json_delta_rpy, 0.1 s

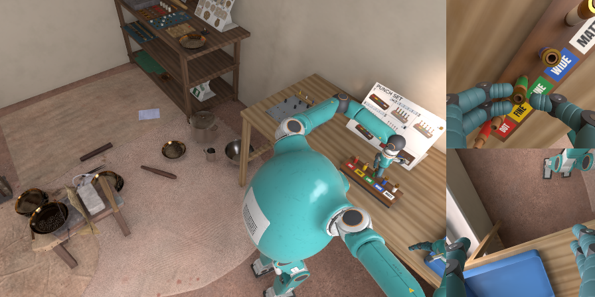R 277 -403 239, 0 0 -100, 0 100 0, 126, tips 0 -75 146, 12 74 147, -12 74 147. L 482 75 103, 8 8 -99, -64 -76 -11, 18, tips 0 18 129, 12 -17 131, -12 -17 130. Base. Camera -531 -545 1306, 22 63 -75, 95 -32 0

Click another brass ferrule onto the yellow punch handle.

{"left": {"position": {"x": 0.1, "y": 9.5, "z": 8.3}, "rotation": {"roll": 0.2, "pitch": -0.1, "yaw": 0.8}}}
